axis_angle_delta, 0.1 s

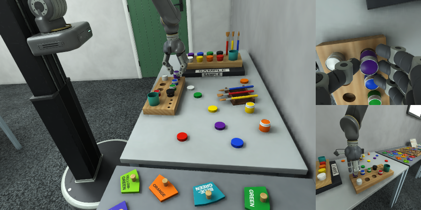R 584 76 88, 0 0 -100, 91 -42 0, 29, tips 0 -26 176, 30 20 177, 0 27 179, -30 22 177. Base. Camera 549 -961 530, -8 84 -53, 99 0 -14

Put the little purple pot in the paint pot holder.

position: -0.1 0.1 -0.6; rotation: -0.62 -0.79 0.03 1.8; gripper: 1.4; thumb: 0.0 0.4 -0.1; index: 0.0 0.0 0.0; middle: 0.0 -0.8 -0.2; ring: 0.0 -0.1 0.0
